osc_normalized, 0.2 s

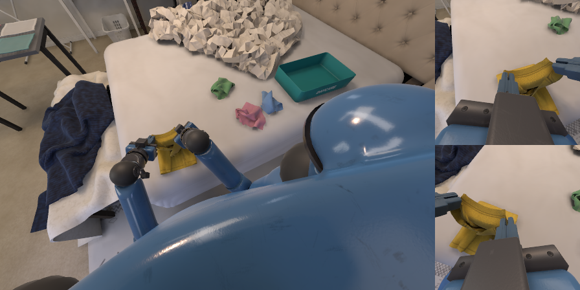R 484 -46 152, 75 14 -65, 38 -89 25, 5. L 500 81 152, 77 -34 -54, -49 -86 -16, 2. Base. Camera 88 -29 691, 42 -22 -88, -45 -89 0

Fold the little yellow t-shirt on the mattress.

[-0.079, 0.011, -0.082, -0.005, 0.017, -0.001, 0.86, -0.087, 0.014, -0.084, 0.002, 0.007, 0.000, 0.90, 0.000, 0.000, 0.000]
